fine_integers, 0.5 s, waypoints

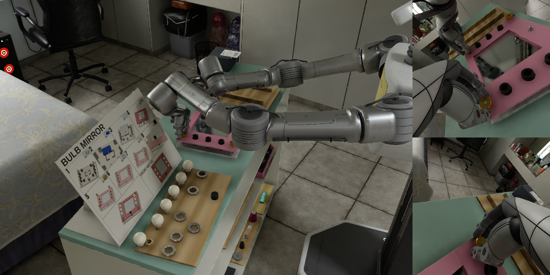R 779 -82 877, 0 0 -100, 54 -84 0, 19, tips 16 32 134, 26 63 135, 8 71 135, -11 46 60. L 768 145 878, 0 0 -100, -5 100 0, 19, tips 16 -32 134, 27 -70 136, 7 -65 135, -12 -46 60. Base. Camera 242 1255 1740, 29 -76 -59, -93 -36 -1
77925,-8202,87723,-30145,-8840,-6,1867,1553,3210,13403,2573,6320,13478,766,7073,13537,-1073,4648,5956,76814,14462,87762,743,-31359,5,1916,1558,-3240,13405,2653,-7010,13569,685,-6542,13452,-1159,-4632,5996,0,0,0

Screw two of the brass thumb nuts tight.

77643,-8222,89412,-30088,-9179,-5,3466,1449,2452,13345,2572,7458,13476,718,7827,13473,-1073,4398,6556,76528,14433,89427,1067,-31346,-25,3441,1457,-2499,13343,2554,-7697,13531,686,-7613,13497,-1109,-4382,6546,-8,1,2
